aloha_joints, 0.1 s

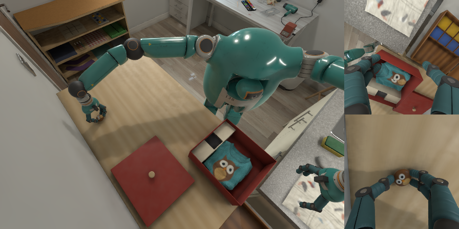R joints 65 90 -83 46 -63 74 -18, 379 -716 19, 3 1 -100, -97 25 -3, 31, tips 0 -24 145, 12 24 146, -12 24 147. L joints 117 55 -97 73 -63 90 32, 535 199 213, -1 1 -100, 99 -13 -1, 91, tips 0 55 145, 12 -53 147, -12 -53 147. Torso joints 485. Base. Camera 692 -230 799, -48 -11 -87, -24 97 1
[2.038, 0.957, -1.689, 1.282, -1.103, 1.563, 0.558, 0.72, 0.000, 0.055, 0.145, 0.012, -0.053, 0.147, -0.012, -0.053, 0.147, 1.136, 1.570, -1.453, 0.803, -1.091, 1.292, -0.321, 0.24, 0.000, -0.024, 0.145, 0.012, 0.024, 0.146, -0.012, 0.024, 0.147, 0.485, 0.000, 0.000, 0.000]

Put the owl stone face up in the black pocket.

[2.038, 0.956, -1.689, 1.282, -1.103, 1.563, 0.558, 0.72, 0.000, 0.054, 0.145, 0.012, -0.053, 0.147, -0.012, -0.053, 0.147, 1.136, 1.569, -1.453, 0.802, -1.091, 1.292, -0.322, 0.13, 0.000, -0.013, 0.142, 0.012, 0.016, 0.145, -0.012, 0.015, 0.145, 0.485, 0.000, 0.000, 0.000]
